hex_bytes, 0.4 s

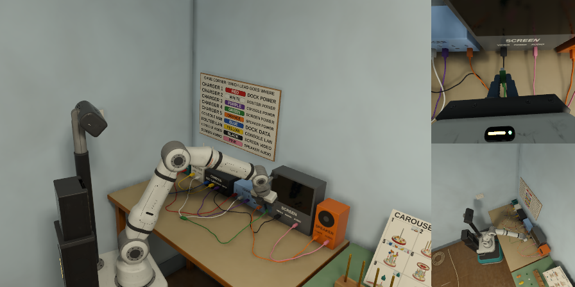R 265 860 1439, 29 90 33, 75 0 -66, 13. Base. Camera 970, 1 36 93, 100 -3 0

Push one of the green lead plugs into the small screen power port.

85A9E7AC67AB8048ACF0C800800800
